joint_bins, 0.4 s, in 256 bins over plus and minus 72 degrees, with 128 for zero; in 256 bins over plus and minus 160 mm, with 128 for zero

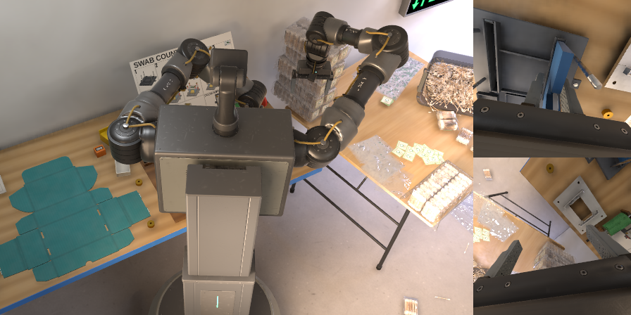R joints 117 39 -117 107 -75 18 155, 512 -304 252, 0 0 -100, 0 100 0, 110. L joints 92 -19 -117 93 -62 1 52, 375 -93 57, 0 0 -100, 50 -87 0, 28. Torso joints 744. Base. Camera -898 25 1557, 64 -4 -77, 0 -100 5

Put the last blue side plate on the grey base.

128 128 128 128 128 128 128 255 130 129 130 130 127 130 129 65 128 128 128 128
